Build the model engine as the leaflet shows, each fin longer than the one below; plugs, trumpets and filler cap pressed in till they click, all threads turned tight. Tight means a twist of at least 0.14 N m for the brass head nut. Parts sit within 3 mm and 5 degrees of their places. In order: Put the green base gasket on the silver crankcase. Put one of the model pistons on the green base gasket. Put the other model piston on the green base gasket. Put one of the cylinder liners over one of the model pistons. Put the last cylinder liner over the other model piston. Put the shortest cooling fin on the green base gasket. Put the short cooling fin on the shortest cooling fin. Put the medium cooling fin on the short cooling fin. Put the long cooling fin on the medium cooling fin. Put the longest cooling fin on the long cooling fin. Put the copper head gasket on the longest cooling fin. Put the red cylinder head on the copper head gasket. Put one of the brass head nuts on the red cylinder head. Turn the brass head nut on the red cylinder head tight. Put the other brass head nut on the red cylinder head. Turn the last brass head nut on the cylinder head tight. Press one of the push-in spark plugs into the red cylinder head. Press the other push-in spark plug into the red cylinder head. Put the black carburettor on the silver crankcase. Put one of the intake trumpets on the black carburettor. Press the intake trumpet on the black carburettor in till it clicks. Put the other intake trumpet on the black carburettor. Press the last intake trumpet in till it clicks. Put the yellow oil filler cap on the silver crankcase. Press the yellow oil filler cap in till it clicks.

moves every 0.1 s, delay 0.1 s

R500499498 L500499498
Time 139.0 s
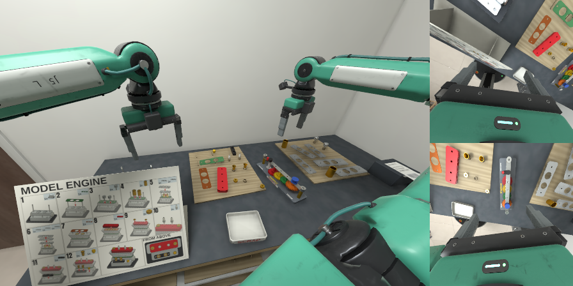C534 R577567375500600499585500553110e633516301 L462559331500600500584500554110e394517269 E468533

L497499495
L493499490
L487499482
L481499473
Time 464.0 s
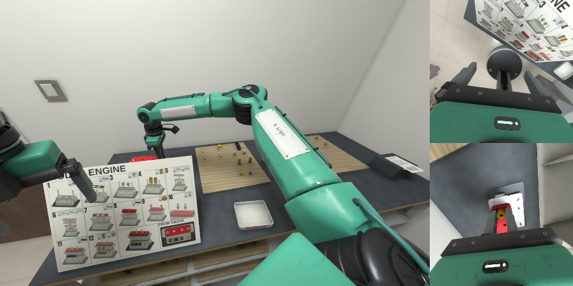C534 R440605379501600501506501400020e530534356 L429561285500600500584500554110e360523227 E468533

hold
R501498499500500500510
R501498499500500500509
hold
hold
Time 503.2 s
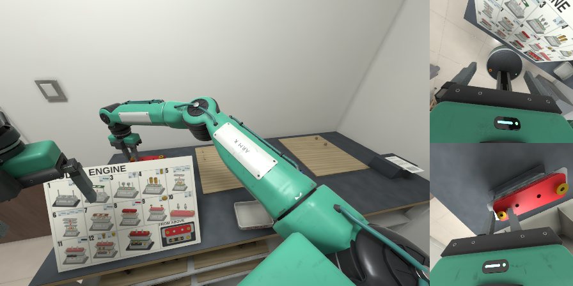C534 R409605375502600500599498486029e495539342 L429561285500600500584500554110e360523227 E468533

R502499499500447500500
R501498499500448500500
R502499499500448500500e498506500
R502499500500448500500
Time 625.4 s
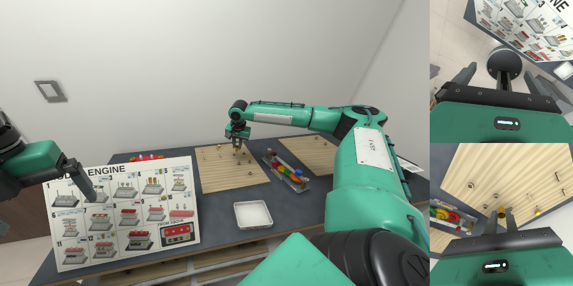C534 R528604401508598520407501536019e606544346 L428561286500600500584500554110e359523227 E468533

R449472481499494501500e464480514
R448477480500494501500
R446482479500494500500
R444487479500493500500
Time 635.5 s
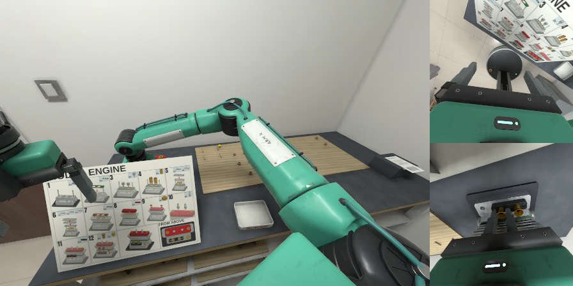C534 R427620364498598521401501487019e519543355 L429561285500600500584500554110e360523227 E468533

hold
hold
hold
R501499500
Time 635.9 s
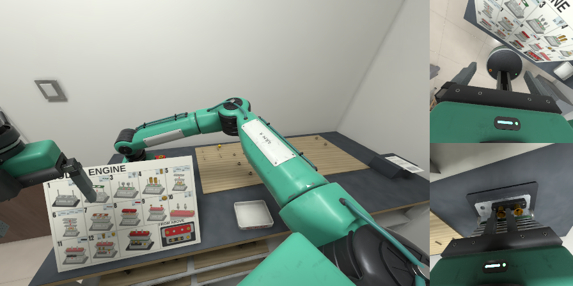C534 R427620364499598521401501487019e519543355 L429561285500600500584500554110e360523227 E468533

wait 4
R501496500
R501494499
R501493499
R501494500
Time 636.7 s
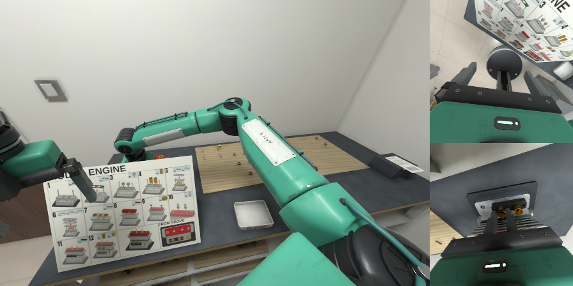C534 R427619364498598521401501487019e519542355 L429561285500600500584500554110e360523227 E468533

R501496500
hold
hold
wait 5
R501501498
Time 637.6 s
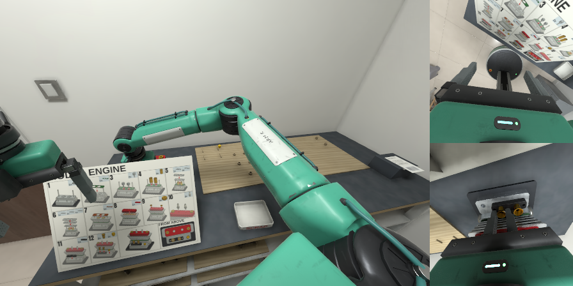C534 R426617364498598521401501487019e519542355 L429561285500600500584500554110e360523227 E468533

R501503497501500501500
R501503498
R501502499
R501501499
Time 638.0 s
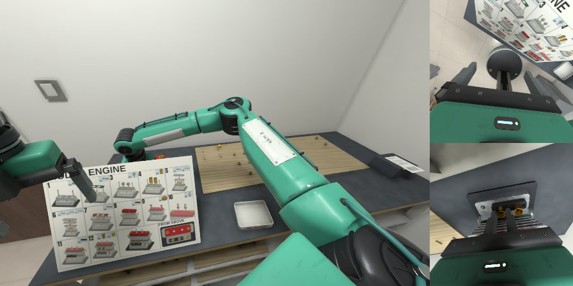C534 R427619364498598522401501487019e519542355 L429561285500600500584500554110e360523227 E468533

hold
hold
R501501499
R501503499500500500510
hold
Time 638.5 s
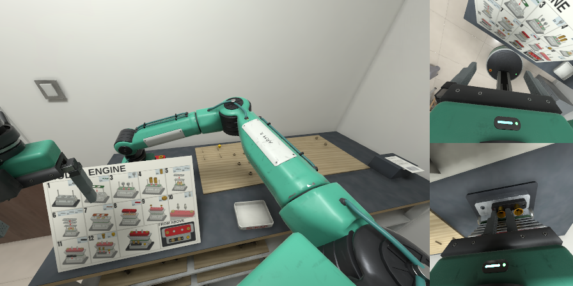C534 R427619364498598522401501487019e519543356 L429561285500600500584500554110e360523227 E468533

hold
hold
R501498500
R501494501
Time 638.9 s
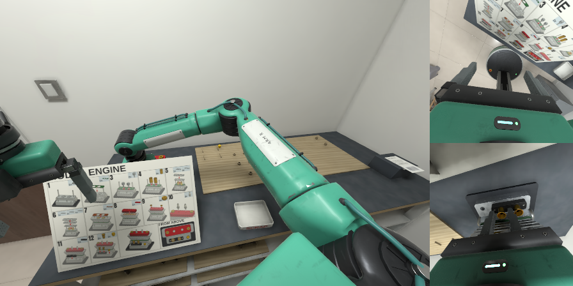C534 R427620364498598522401501487029e519543356 L429561285500600500584500554110e360523227 E468533

R500490503
R500489504
R500490503
hold
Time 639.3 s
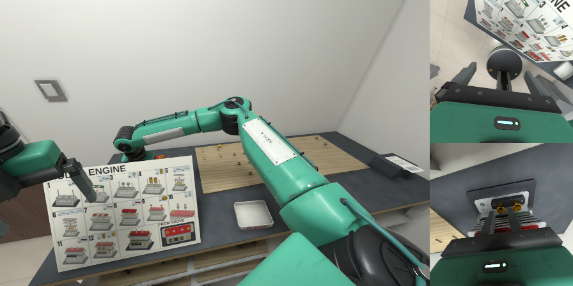C534 R426616365498598522401501487029e519542355 L429561285500600500584500554110e360523227 E468533

hold
R501499500500500500483
hold
hold
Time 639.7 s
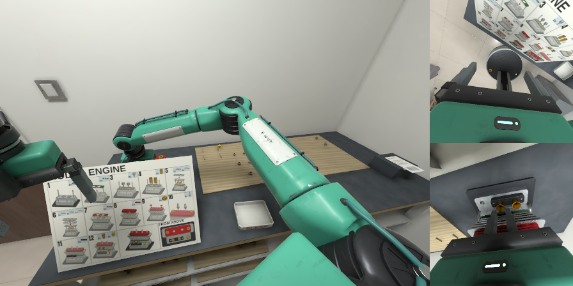C534 R426616366498598522401501487012e519542355 L429561285500600500584500554110e360523227 E468533

hold
R502500499
R502503499
R501507499
R501509500
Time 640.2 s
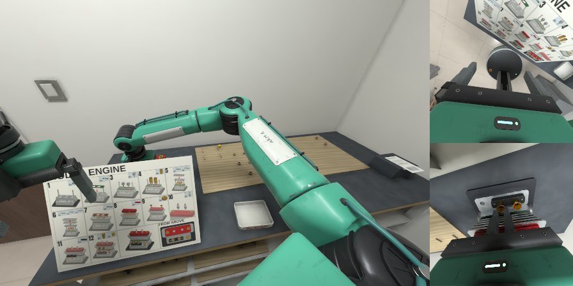C534 R426617365498598522401501487012e519542356 L429561285500600500584500554110e360523227 E468533

R501509500e496505500
R501511500e495503499
R501513500e496507500
R501514500
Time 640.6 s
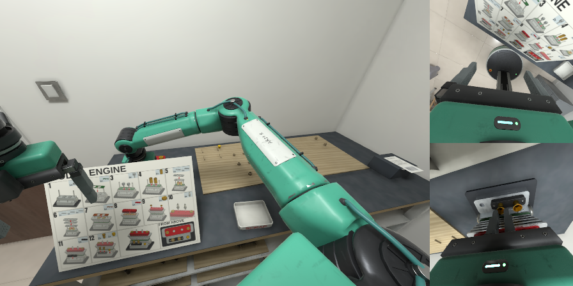C534 R426618366497597522401500487012e518543356 L428562286500600501584500554110e359524227 E468533

hold
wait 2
R501509500
R501504500
R501500500
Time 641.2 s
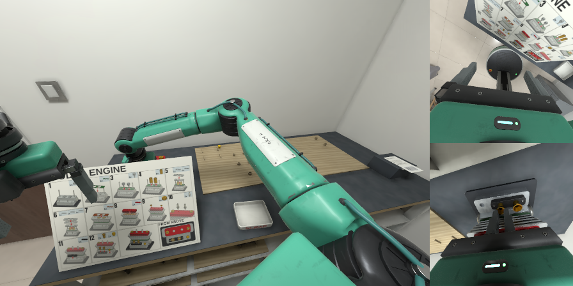C534 R426618366498598522401501487012e518543356 L428562286500600500584500554110e359524228 E468533

R501497500500500500517
R501496500
hold
hold
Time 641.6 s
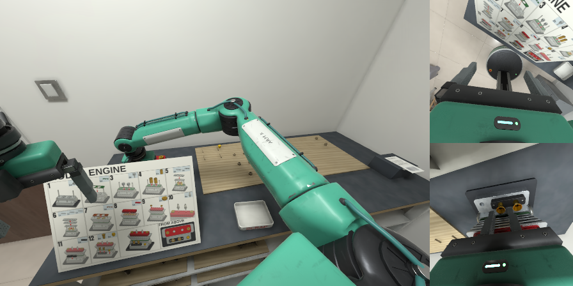C534 R426618366498598522401501487029e519543355 L429562285500600500584500554110e360523227 E468533

R501499499
R501503497
R502506495
R502506495
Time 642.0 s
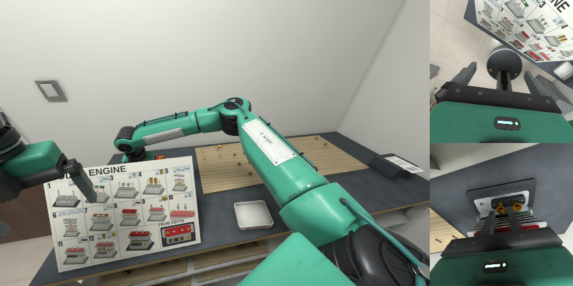C534 R426618365498598522401501487029e519543356 L429562285500600500584500554110e360523227 E468533

R501505496
R501503497
hold
hold
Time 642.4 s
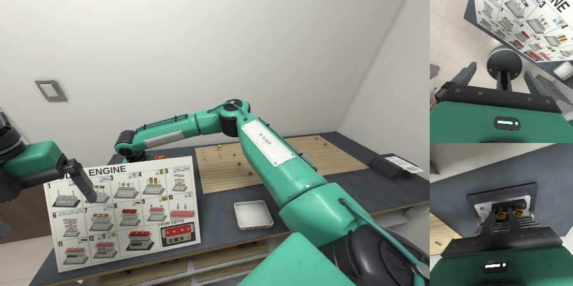C534 R426621364498598522401501487029e519544356 L429562285500600500584500554110e360523227 E468533

R501499500500500500471
hold
hold
hold
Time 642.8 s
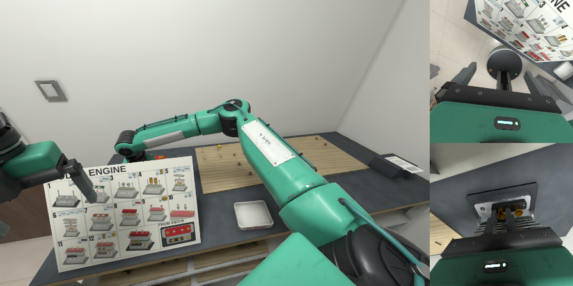C534 R426621364498598522401501487019e519544356 L429562285500600500584500554110e360523227 E468533

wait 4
R501498499
R501496499
hold
hold
hold
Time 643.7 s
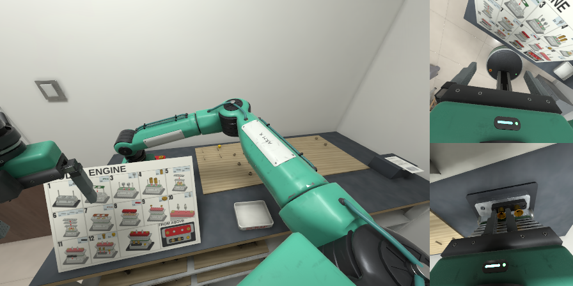C534 R427620364498598522401501487019e519544356 L429562285500600500584500554110e360523227 E468533

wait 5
R501501499
R501502499500500500514
R501502499
hold
hold
hold
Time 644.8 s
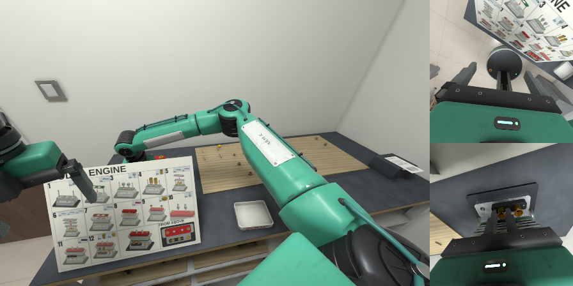C534 R426621364498598522401501487019e519544356 L429562285500600500584500554110e360523227 E468533

hold
hold
hold
R501497500
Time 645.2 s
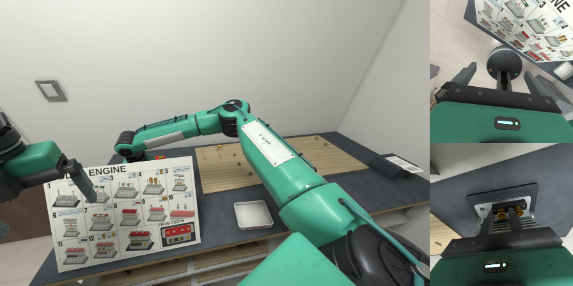C534 R427621363498598522401501487033e519544356 L429562285500600500584500554110e360523227 E468533

R501491500
R501483499e500491498
R501472499e501485497
R501461499e502481496
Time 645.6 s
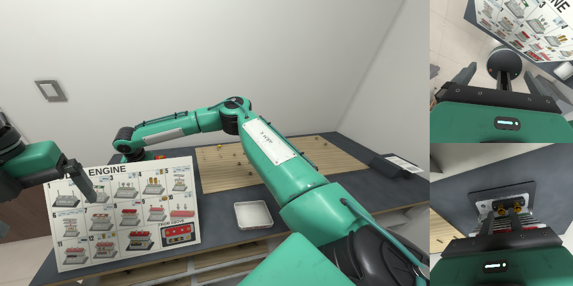C534 R427616363498598522401501487033e519542355 L429562285500600500584500554110e360523227 E468533

R501450500e504478495
R505445503500501500500e508478496
R521461518500508500500e518484501
R537482535500516500500e528493506
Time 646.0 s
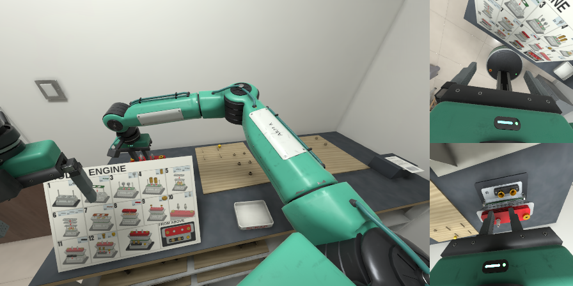C534 R428595365498598522401501489033e522532354 L429561285500600500584499554110e360523227 E468533

R546495543500519500500e533501509
R547498544500519500500e532502508
R546499543500519500500e529504507
R546499543500520500500e527506506
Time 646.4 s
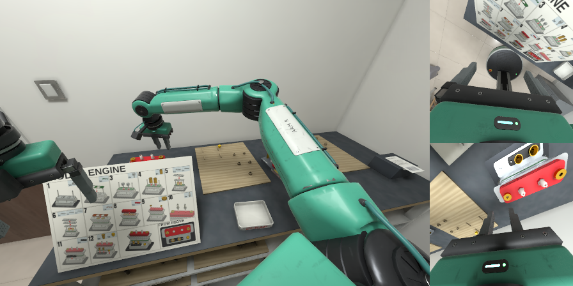C534 R447592384504598521402500518033e536530357 L428562285500600500584500554110e359523226 E468533

R547501543500520500500e526505504
R547501543500520500500e523505503
R546501543500522500500e519507503
R545503542500523500500e514508503
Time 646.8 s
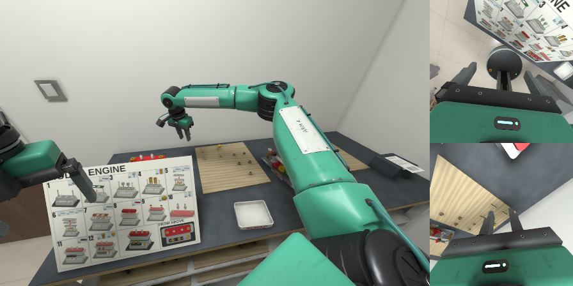C534 R468593404510598519412500547033e548532359 L428561285500600500584500554110e359523226 E468533

R545507542500520500500e512510503
R545510542500517500500e509512503
R545513541501516500500e506513504
R543516540501515500500e503516504
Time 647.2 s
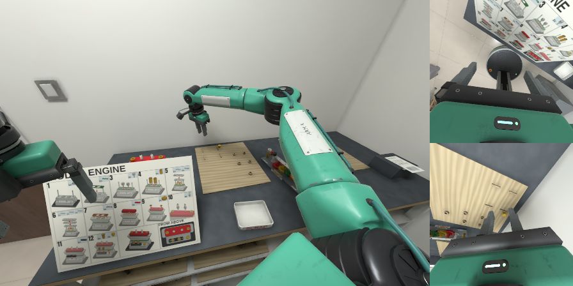C534 R488596423515598514430500571033e555535360 L428561285500600500584500554110e359523226 E468533

R542521539501516500500e496520506
R539526536500517500500e490522505
R531533529500514500500
R520537519501508500500
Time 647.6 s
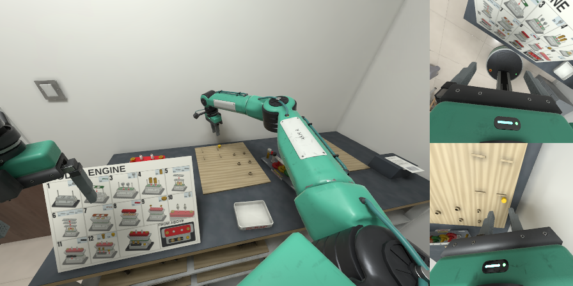C534 R504606438517598510448500585033e556543362 L428562285500600500584500554110e359523226 E468533

R509536509
R502530502
R500521499
R500513498
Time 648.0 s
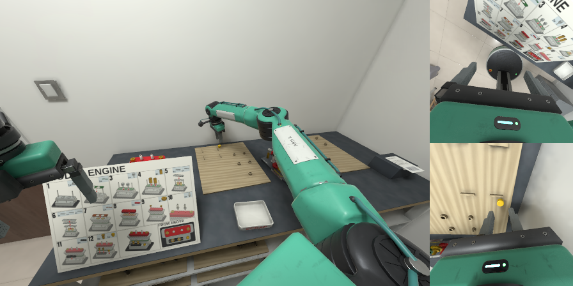C534 R509623444518598509454500589033e554553363 L429562285500600500584500554110e359523226 E468533

R500505498
hold
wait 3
R499498498
hold
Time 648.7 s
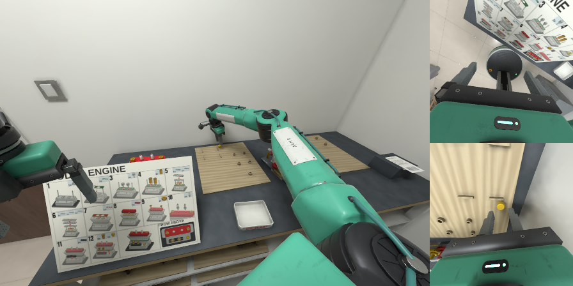C534 R509625444518598510454500589033e554555363 L428562285500600500584500554110e359523226 E468533

R499498498
hold
R500499498
hold
hold
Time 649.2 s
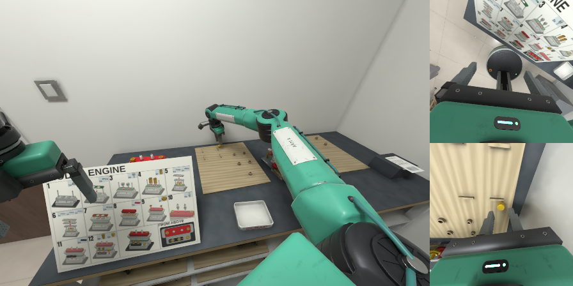C534 R509625443518598510453500589033e554555363 L429562285500600500584500554110e359523226 E468533

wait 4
R501504498500501499500
R501510498500501498500
R500512499
R500511499e490506501
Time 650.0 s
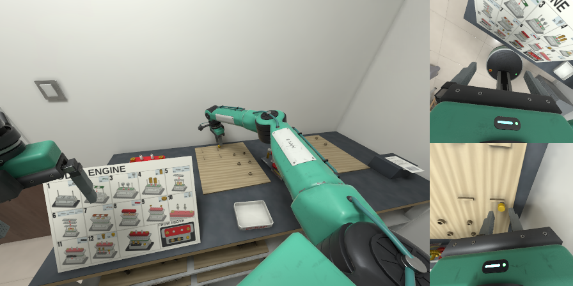C534 R509628443520598509454501589033e553556363 L428562285500600500584500554110e359523226 E468533

R500510498
R500507498
hold
hold
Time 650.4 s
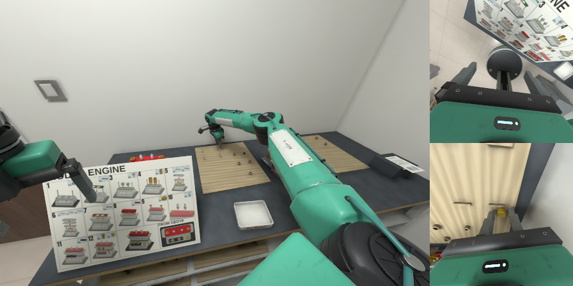C534 R509632443520598509454501589033e551558363 L429561285500600500584500554110e359523226 E468533

R500499499500500500467
hold
hold
hold
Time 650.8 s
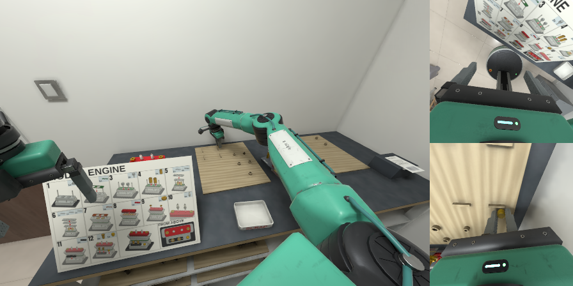C534 R509633443520598509454501589018e551558363 L429561285500600500584500554110e359523226 E468533

hold
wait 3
R500493498
R500486498
R501477498
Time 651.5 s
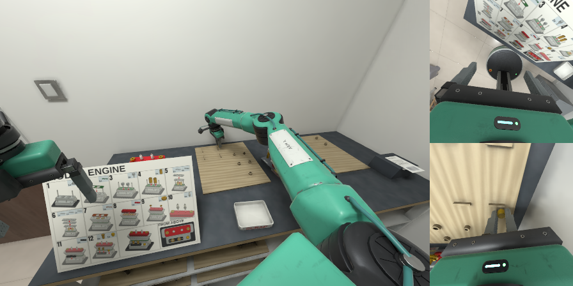C534 R509631443520598509454501589017e551558363 L429561285500600500584500554110e359523226 E468533

R500469498
R496458495
R492452489500499500500e500475498
R483452479500492500500e505471496
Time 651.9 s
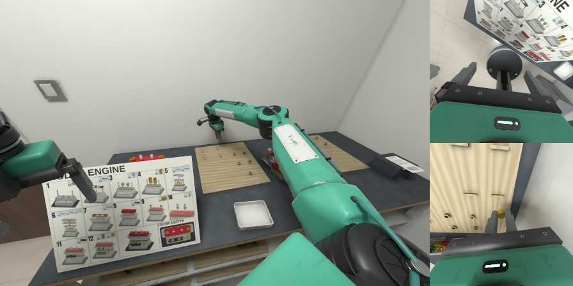C534 R508616442520598510454500589017e553551363 L429561285500600500584500554110e359523226 E468533

R474457469500484500500e508474496
R469463463500483500500e505478496
R466468461499484500500e499481496
R463474458499485500500e496485496
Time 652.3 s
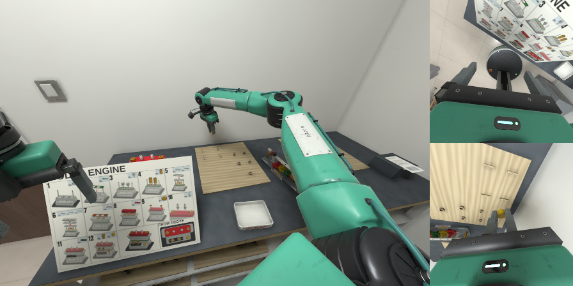C534 R496598429517597514436500577017e558539361 L428561285500600500584500554110e359523227 E468533

R461480456500485500500e493488497
R461486455500481500500e491490498
R460489455499477501500e489492498
R459492455499477501500e486494498
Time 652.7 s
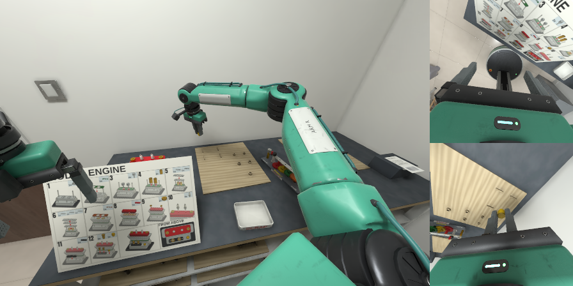C534 R479591410513597518418500557017e557532359 L429562285500600500584500554110e359523227 E468533

R459496454500478500500e482496499
R459497454500478500500e479496499
R460499454499479501500e477497498
R460499454499480501500e475499498
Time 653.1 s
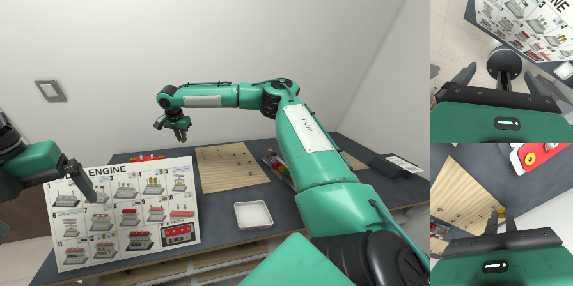C534 R461589390506598521403501526017e551529358 L429562285500600500584500554110e359523227 E468533

R462499456500480501500e473500498
R466500461500481501500e475499497
R471502467500483500500
R479508475499488500500
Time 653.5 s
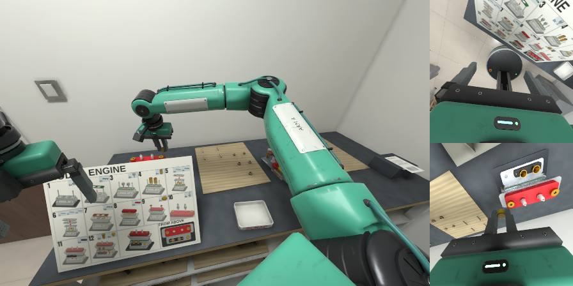C534 R445589372499598521400500496017e540528357 L429562285500600500584500554110e360523227 E468533

R485516482499494501500
R492523489500498501500
R497528495
R500529498e495513503
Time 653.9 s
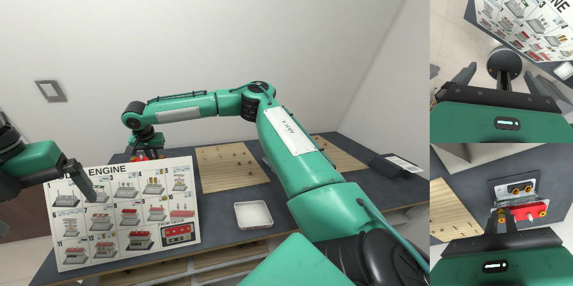C534 R439598366497598521401500488017e534531357 L429562285500600500584500554110e360523227 E468533

R501529499e494511502
R501529500
R501528500
R501528499
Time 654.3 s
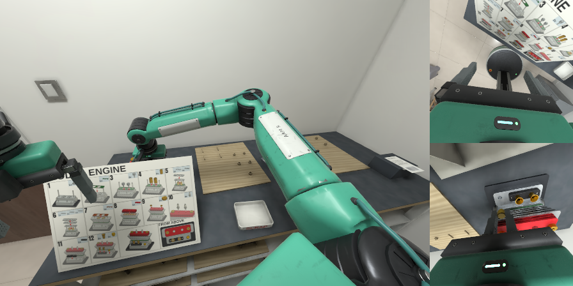C534 R439611365497598521401500488017e532537358 L429562285500600500584500554110e360523227 E468533

R501526499
R501519499
R501511499
R501505499
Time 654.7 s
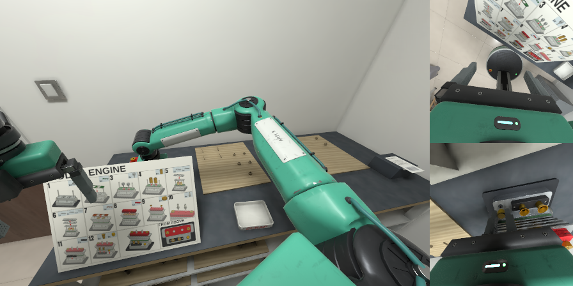C534 R439622365497598521401500488017e531543359 L429562285500600500584500554110e360523227 E468533

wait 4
R501499500
hold
R501499500
R501499500
hold
hold
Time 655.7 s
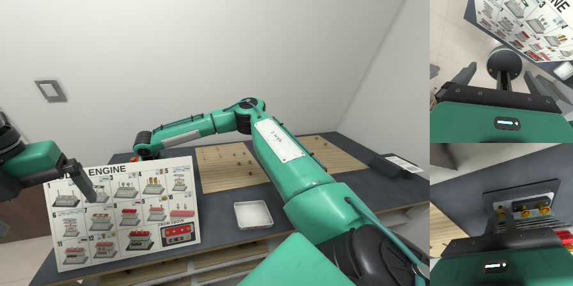C534 R439623366497598521401500488017e531544359 L429562285500600500584500554110e360523227 E468533

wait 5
R501503499500500499500
R502507499501500499500
R502508500e495501499
R501505500e496500499
R500502499e497503500
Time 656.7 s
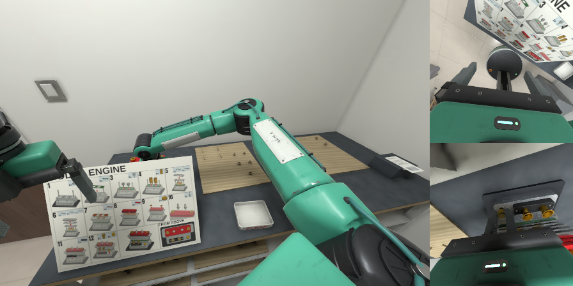C534 R439625366498598522401501488017e530544359 L429562285500600500584500554110e360523227 E468533

hold
hold
hold
R501500500
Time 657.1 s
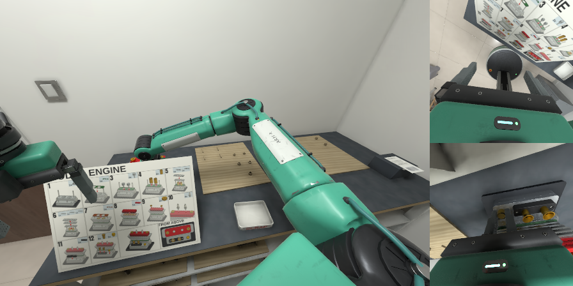C534 R439626366498598522401501488017e530545359 L429562285500600500584500554110e359523227 E468533

R501502500500500500510
hold
hold
R501499499
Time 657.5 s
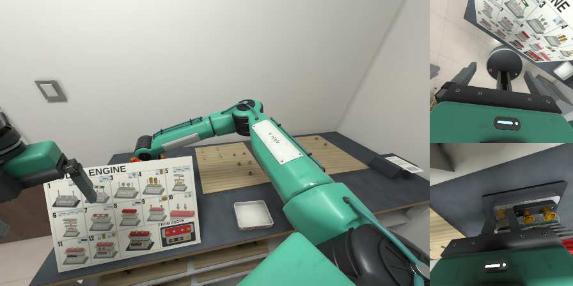C534 R439627366498598521401501488027e530545359 L429562285500600500584500554110e359523227 E468533

R501498499
R501494501
R500489503
R500488503
R500490502
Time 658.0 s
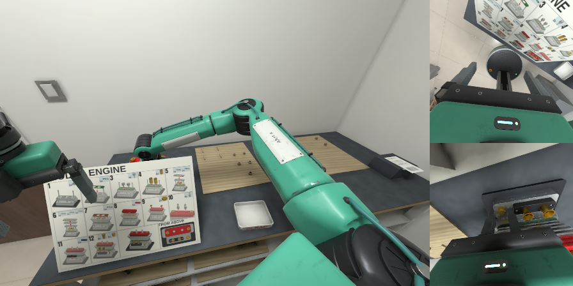C534 R439625366498598522401501488027e530544359 L429562285500600500584500554110e359523227 E468533

R500494501
hold
hold
R501499500500500500485
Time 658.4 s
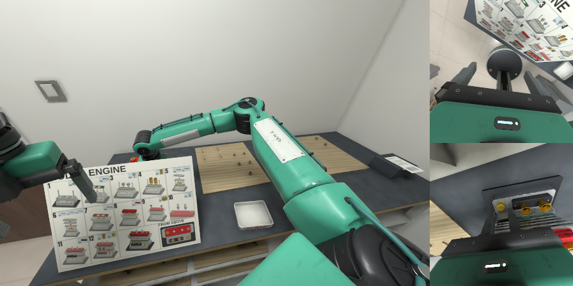C534 R439622367498598521401501488027e531543359 L429562285500600500584500554110e359523227 E468533

hold
hold
hold
R501501499
R501505499
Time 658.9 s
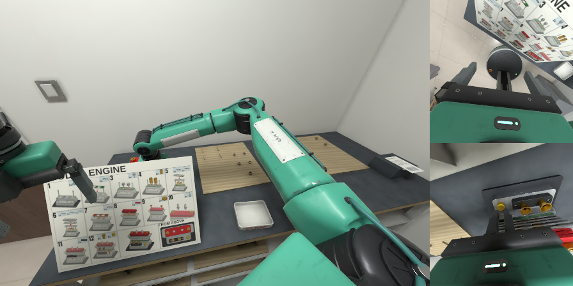C534 R439622367498598521401501488012e531543359 L429562285500600500584500554110e359523227 E468533

R501507499
R501508499
R501508499
R501511500
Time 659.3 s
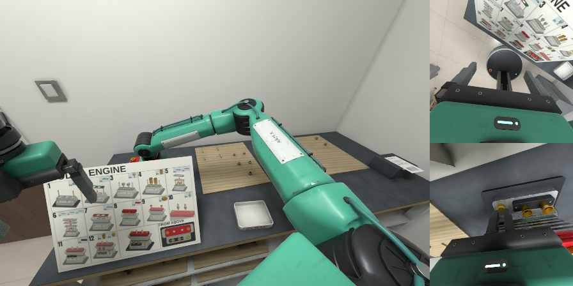C534 R439625367498598522401501488012e530545360 L428562285500600500584500554110e359523227 E468533

R501511500
hold
hold
R501507500
